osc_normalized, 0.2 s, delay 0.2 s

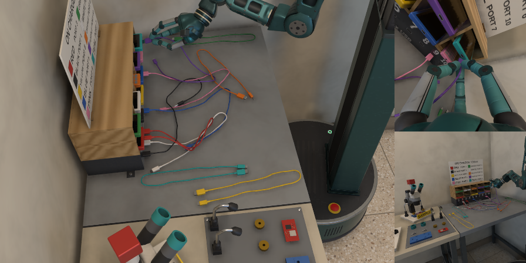R 586 15 158, 93 15 -32, 30 -81 50, 1, tips 0 -8 153, 9 5 155, -6 4 153. Base. Camera 245 1081 1058, 13 -61 -78, -99 -14 -6

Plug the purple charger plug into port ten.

[0.002, 0.000, -0.228, 0.014, 0.068, 0.043, 1.00, 0.000, 0.000, 0.000, 0.000, 0.000, 0.000, 0.000, 0.000, 0.000, 0.000, 0.000, 0.000]
